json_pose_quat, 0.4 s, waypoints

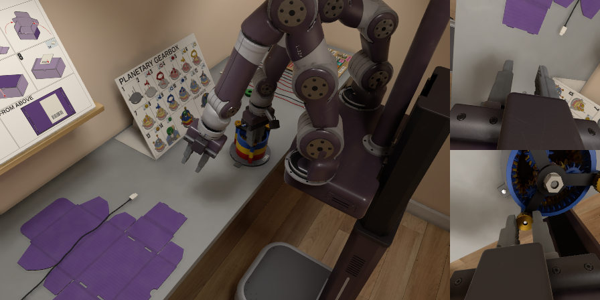R 297 36 113, 1 0 -100, -33 -94 0, 22. L 337 317 203, 28 14 -95, 94 14 30, 34. Base. Camera -110 933 948, 37 -64 -67, -83 -55 7
{"right": {"position": [0.297, 0.036, 0.113], "rotation": [0.001, -0.986, 0.169, -0.005], "gripper": 0.022}, "left": {"position": [0.337, 0.317, 0.203], "rotation": [0.062, 0.638, 0.754, 0.145], "gripper": 0.034}, "base": [0.000, 0.000, 0.000]}

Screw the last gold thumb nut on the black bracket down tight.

{"right": {"position": [0.298, 0.034, 0.114], "rotation": [0.005, -0.805, 0.594, -0.003], "gripper": 0.014}, "left": {"position": [0.337, 0.316, 0.204], "rotation": [0.061, 0.639, 0.753, 0.144]}}
